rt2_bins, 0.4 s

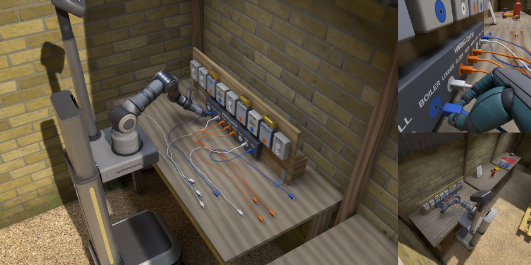R 578 130 60, 77 -3 -64, -3 -100 0, 4, tips 13 26 104, 14 48 105, 5 37 53. Base. Camera -300 -1344 1318, 38 68 -63, 87 -49 -1

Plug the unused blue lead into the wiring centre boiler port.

0 133 128 128 128 128 128 255 128 128 128 128 128 128 128 128 128 128 128 128
